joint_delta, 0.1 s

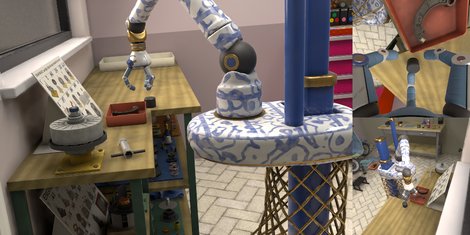R joints 34 32 -24 96 15 56 -10, 362 -377 898, -1 0 -100, 61 -80 -1, 56, tips 0 -36 137, 31 17 137, -31 18 137. Torso joints 478. Camera 325 1209 1225, -5 -96 -28, -99 8 -7

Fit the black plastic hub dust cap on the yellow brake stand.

R566558507438518500449501t500501500i500500500m500500500
